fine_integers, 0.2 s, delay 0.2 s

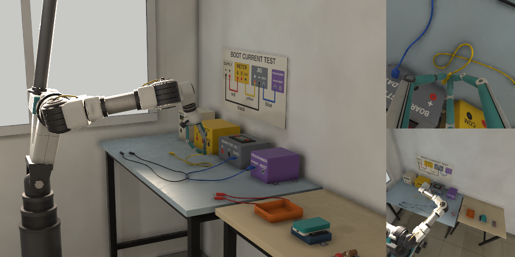R 717 -8 51, 29 2 -96, -9 100 0, 4, tips 0 -17 198, 3 2 199, -4 1 200. Base. Camera -212 -2165 695, 37 90 -22, 93 -38 0
71661,-846,5087,-1229,28417,114,390,0,-1686,19804,315,203,19935,-429,119,19959,0,0,0

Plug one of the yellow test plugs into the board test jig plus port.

75152,-635,5052,-1349,28494,197,1714,0,-349,19390,-1803,-1011,18824,1790,-995,18847,3,7,0
